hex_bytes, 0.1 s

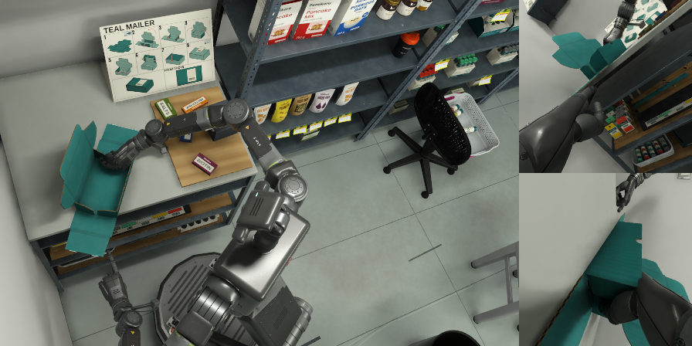R -177 1733 821, -83 54 16, -18 1 -98, 0, tips 14 39 124, 24 52 125, 2 50 125, -10 43 56, -22 42 51. L -107 1848 423, -23 87 45, 40 50 -77, 0, tips 26 -83 87, 27 -143 97, 5 -41 64, -10 -38 59, -21 -38 55. Base. Camera 2620, 20 88 42, 98 -22 0

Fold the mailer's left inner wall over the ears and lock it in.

800800800800800800FF38008008008008008008008008008008008008008008007C97A17AA7E67FD802FFF800800800800800800800800800800800800800800800800800800
